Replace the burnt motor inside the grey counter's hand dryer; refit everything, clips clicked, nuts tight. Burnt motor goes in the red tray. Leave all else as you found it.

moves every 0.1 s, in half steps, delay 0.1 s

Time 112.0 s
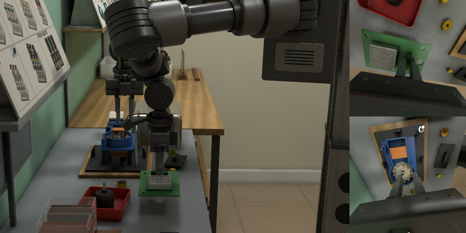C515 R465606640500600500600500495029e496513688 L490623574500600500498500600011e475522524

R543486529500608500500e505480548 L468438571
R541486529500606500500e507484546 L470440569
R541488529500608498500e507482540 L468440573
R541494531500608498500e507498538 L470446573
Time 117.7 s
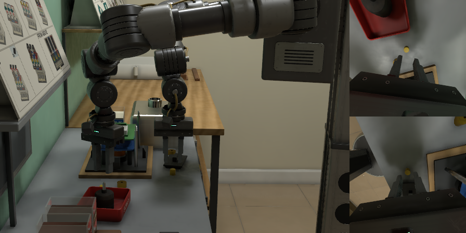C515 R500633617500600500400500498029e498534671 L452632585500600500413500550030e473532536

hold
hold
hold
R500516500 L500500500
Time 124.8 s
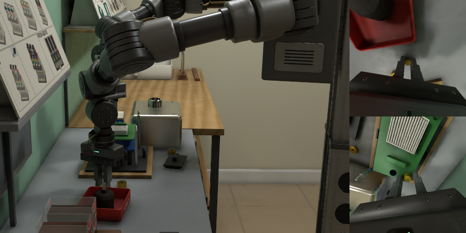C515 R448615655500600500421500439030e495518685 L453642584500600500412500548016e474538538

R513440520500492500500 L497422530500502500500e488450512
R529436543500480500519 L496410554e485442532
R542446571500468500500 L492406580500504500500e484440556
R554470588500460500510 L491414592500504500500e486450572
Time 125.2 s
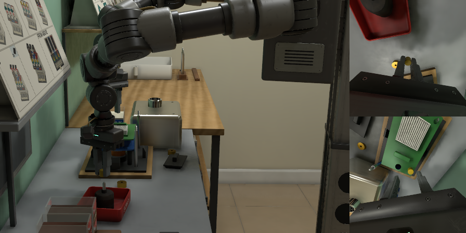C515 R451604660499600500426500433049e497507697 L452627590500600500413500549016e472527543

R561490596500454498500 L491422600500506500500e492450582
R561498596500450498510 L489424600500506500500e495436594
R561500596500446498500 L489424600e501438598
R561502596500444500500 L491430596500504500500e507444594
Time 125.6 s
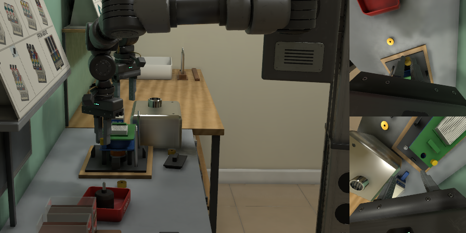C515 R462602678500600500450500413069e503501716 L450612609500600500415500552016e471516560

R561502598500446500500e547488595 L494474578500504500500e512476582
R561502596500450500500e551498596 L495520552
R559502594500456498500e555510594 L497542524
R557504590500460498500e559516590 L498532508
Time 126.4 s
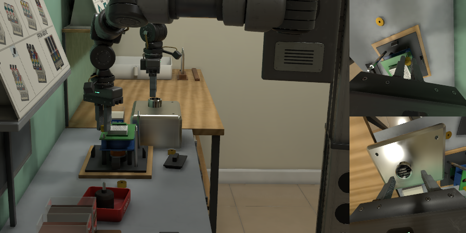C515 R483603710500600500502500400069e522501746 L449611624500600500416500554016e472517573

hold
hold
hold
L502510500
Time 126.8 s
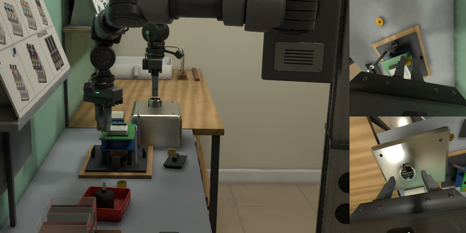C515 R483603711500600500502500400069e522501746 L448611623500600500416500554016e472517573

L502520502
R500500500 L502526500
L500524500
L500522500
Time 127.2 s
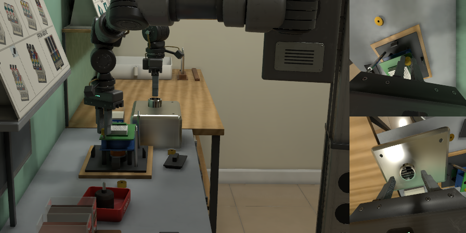C515 R483603711500600500502500400069e522501746 L449615624500600500416500554016e473520574

L500518500
L502516500
hold
hold
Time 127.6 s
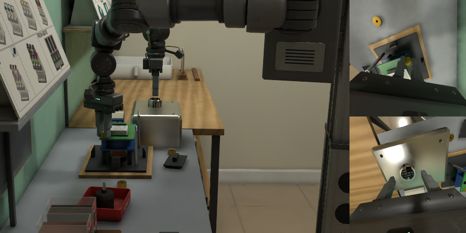C515 R484603711500600500502500400069e522501746 L448616624499600500416499554016e473520574

L502506500
L502498500
L502496500
hold
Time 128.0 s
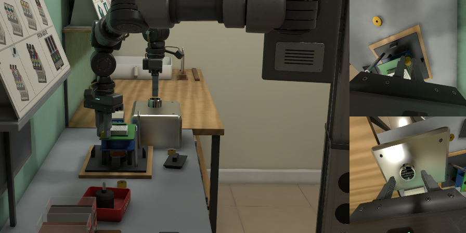C515 R483603711500600500502500400069e522501746 L448616624500600500416500554016e473520574

hold
R500516500
R498536502
R498548502
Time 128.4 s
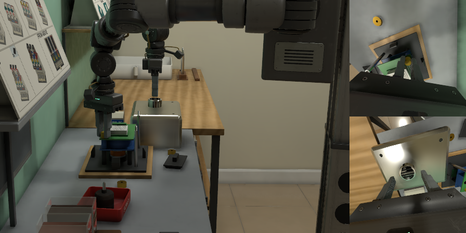C515 R483605711500600500502500400069e521503745 L448616624500600500416500554016e473520574

R500542500e492538498
R502534498e498536504
R502522500500498502470e502530506 L502496500500500500514
Re500518504
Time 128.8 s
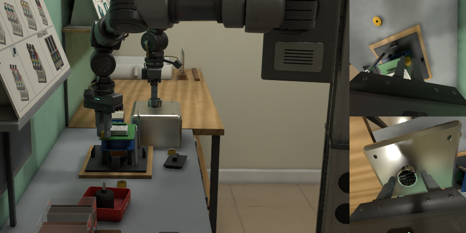C515 R483613711500600500502500400069e520510746 L448616624500600500416500554016e473520574

R502502500500500500500
hold
hold
hold
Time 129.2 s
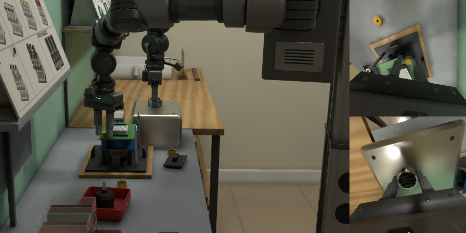C515 R483613711500600500503500400050e521510746 L449616624500600500416500554030e473520574

R500496500 L500496500
R500478500 L500478500
R500450498 L502456496500498500505
R498414494 L509434474500486500500
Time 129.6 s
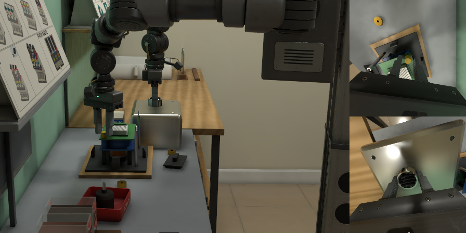C515 R483610711500600500503500400050e521508746 L448612624500600500416500554034e472517573

R498386490 L517426448500472500507e492444434
R495374482 L524438417500454500500e493444406
R489374472 L533458399500444500500e497452392
R485382460 L535476389500440498500e503468386
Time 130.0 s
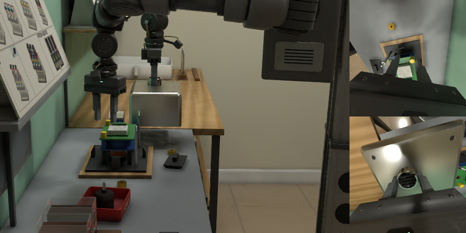C515 R482588709500600500502500400050e524494746 L453600611499600500405499530041e471507557

R478390447 L535484391500444498500
R472412429e478442441 L529490409500458498500
R465432411e464438419 L522494433500472498500
R459456395e455452405 L513498462
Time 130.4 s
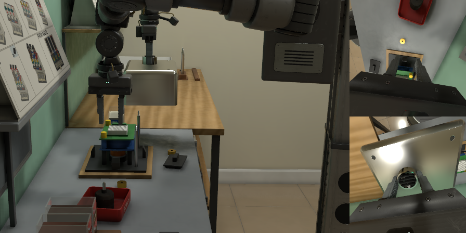C515 R477571696500600500502500400050e520482735 L458598593500600500400500500041e473505538

R457474391e451472401
R455484387
R455488391
R457490389
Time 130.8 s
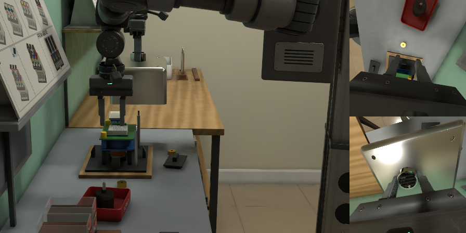C515 R468567674501600500502500400050e510479715 L459598591500600500400500498041e473505537

R457492387
R457498385
R459512393
R468546417
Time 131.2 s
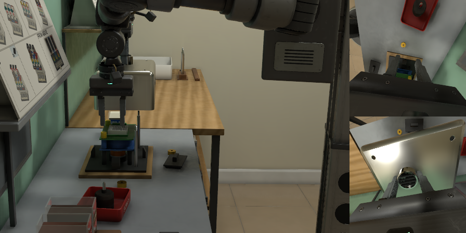C515 R459568653501600500502500400050e503482694 L459598591501600500400501498041e473505537

R480578447
R491604478
R498612496
R502610502500500500500
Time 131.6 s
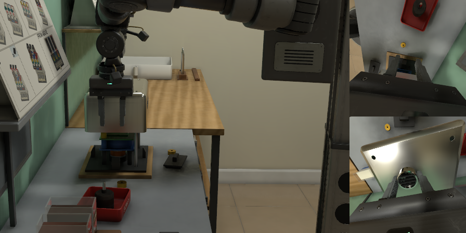C515 R456586645500600500502500400050e498495686 L459598591501600500400501498041e473505537

R504594502
R502562502
R502532502
R502510502
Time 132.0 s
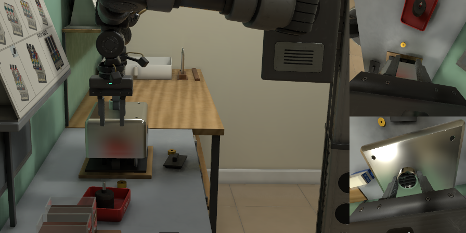C515 R456600645500600500502500400050e496505685 L459598591501600500400501498041e473505537

L502498500
hold
hold
R500500500
R498504500
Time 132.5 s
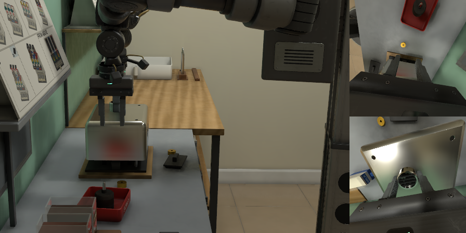C515 R456601646500600500502500400050e496506685 L459598591501600500400501498041e473505537

R500512500
R500518500
R502522500
R502522500
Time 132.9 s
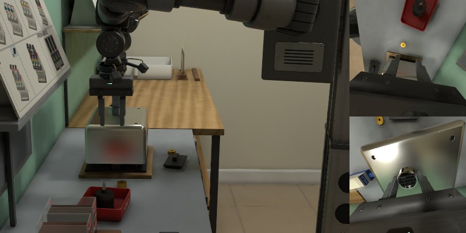C515 R456605646500600500502500400050e496508685 L459598591501600500400501498041e473505537

R502518500
R502514500
hold
hold
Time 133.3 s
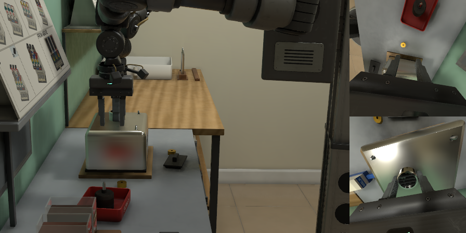C515 R456608646500600500503500400050e496511684 L459598591501600500400501498041e473505537

hold
R500500500500500500521
hold
hold
R502500500
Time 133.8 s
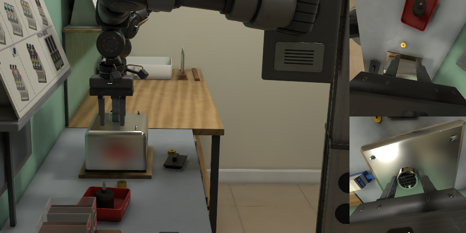C515 R456608646500600500502500400070e496511684 L459598591500600500400500498041e473505537

hold
hold
R500496500 L500500500
R500478500 L502508500
R502454500500498500495 L504520500
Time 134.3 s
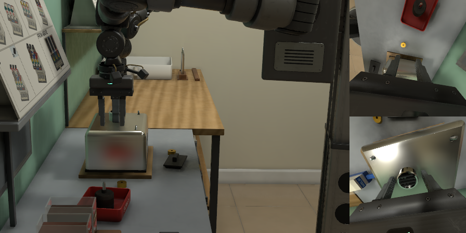C515 R456607646500600500502500400071e496510685 L459598591500600500400500498041e473505537

R512426504500488500500 L506532502
R528418509500474500492 L506542504500498502500
R557450524500456500500 L508550504
R587498535500442500493 L512556504
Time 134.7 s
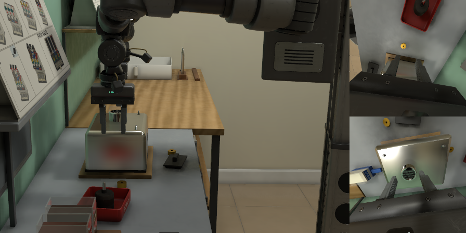C515 R461594647499600500518500402058e498499691 L460606591500600500400500498041e472511538

R607526543500430498500 L510560504
R611528545500420498493e516480564 L510562504
R607528543500416498500e514486552 L510560502
R605540539500412498500 L512560502
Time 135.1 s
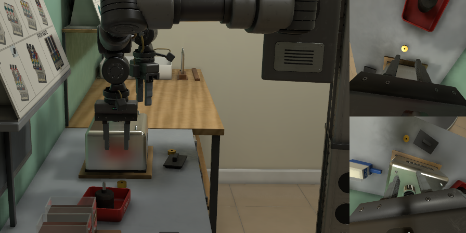C515 R482599656500600500564500423044e500496703 L462618592500600500400500497041e472519539

R583566530500412500500 L510558502
R557594522500414500500 L508556504
R536610515500422498500e488594506 L506548504
R528612511500430498497e494614514 L506540502e502518504
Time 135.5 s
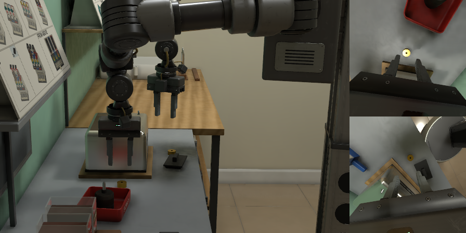C515 R494615660500600500595500470044e499506707 L464629593500600500400500498041e472527541

R524602511500444500500e501612520 L504528500e500512510
R522584511500458500500e504586510 L504516502e500510508
R514554506500476500500 L504508502
R508530502500488500500 L502506500
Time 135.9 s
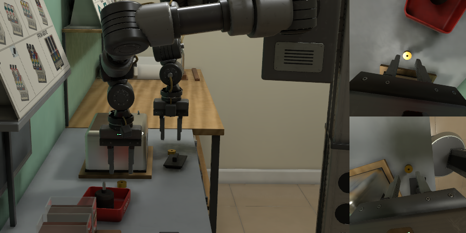C515 R499632662501600500600499501041e500524709 L464633593500600500400500498041e472530543

hold
R500502498
hold
hold
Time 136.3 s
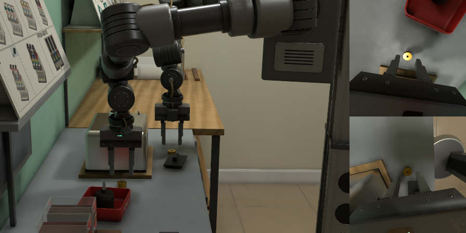C515 R499634662500600500600500502041e500525709 L464633593500600500400500498041e472530543

R502516502 L500514500
R502530504e506534508 L500530500
R502538504e510548512 L502538500
R498532504e510542510 L500534502
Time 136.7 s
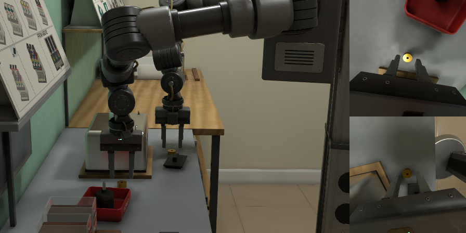C515 R499638662501600500600499502041e501530710 L464638593500600500400500497041e472533544

R500526504e506530502 L500524502
R500518500500498502474 L502518500500500500475
L502510498
R500502498500500500500
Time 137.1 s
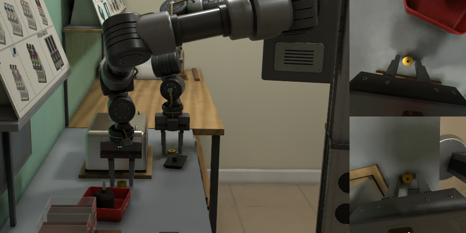C515 R499642663500600500600500503039e501534711 L465642593500600500400500498035e473536544

hold
hold
hold
R500496500 L500494500
R500478500500498500500 L500476500500498500500
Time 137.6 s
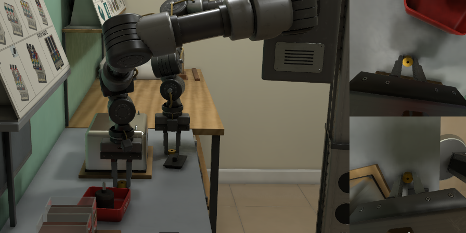C515 R499642663500600500600500502026e501534711 L465642593500600500400500498026e473536544

R498452500500494500500 L500450502500494500500
R494420500500482500500 L504420512500482500500
R486398500500468500500 L509398524500468500500
R472386499500454500500 L511388536500454500500e492434514
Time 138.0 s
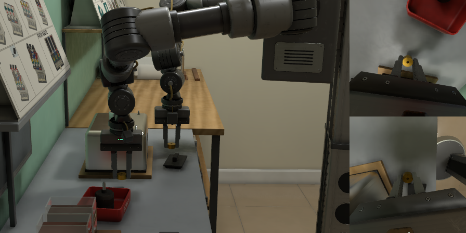C515 R498631663500600500599500510026e501523712 L465631594500600500401500490026e472528543

R460388499500446500500 L513388542500446498500e491432524
R450390499500442500500 L515390550500442498500
R442394498500440500500 L516394556500440498500e499404550
R426408498500442500500 L522408569498442500500e502402572
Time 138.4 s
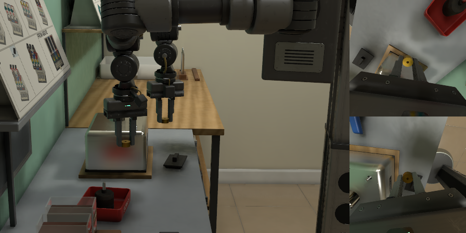C515 R490610662500600500589500545026e501504712 L467609603500600501411500455026e471514548

R416430498500446500500 L526428581498446500500e504428578
R420472500500456500500 L524470577500456500500e504482572
R436510500500466500500 L516510560500466500500
R462528499502480500500 L509530532500480498500
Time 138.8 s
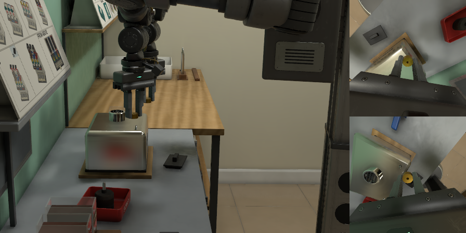C515 R475599662500600500570500572026e501498708 L472598617500600500430499428026e472506563

R484522498 L502524514
R498510498500498502500 L500512500502498500500
hold
hold
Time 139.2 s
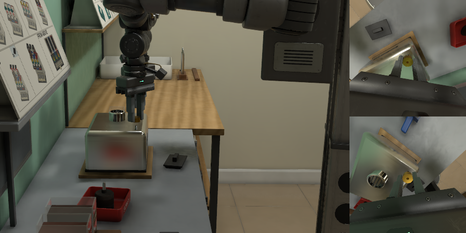C515 R472603662500600500565500576026e500500706 L472603620500600500435500424026e471509564

hold
hold
R502510500 L500508500
R502518498 L502516498
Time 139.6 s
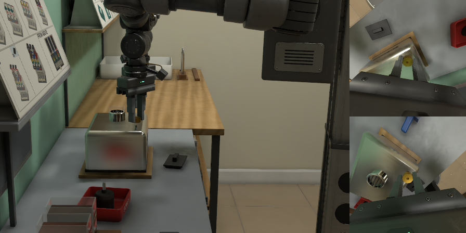C515 R472603662500600500565500576026e500500706 L472603620500600500435500424026e471509564

R502522498 L504522498
R500520500 L502520500
R500518500 L500518500
R500522500500508500500 L500520500500508500500
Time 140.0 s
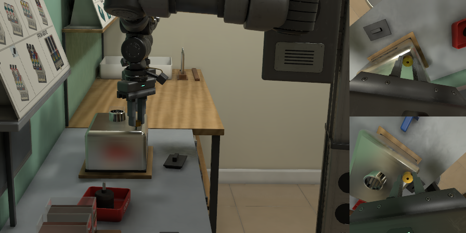C515 R472605662499600500565500576026e500503706 L473605619500600500435500424026e471511564

R500524500500550498500 L500522500498550498500
R500524500498598496500 L498522500498598498500e502490512
R498522502498628496500 L498520500498628496500e504482516
R498522504498634498500 L500514500498634498500e504478514
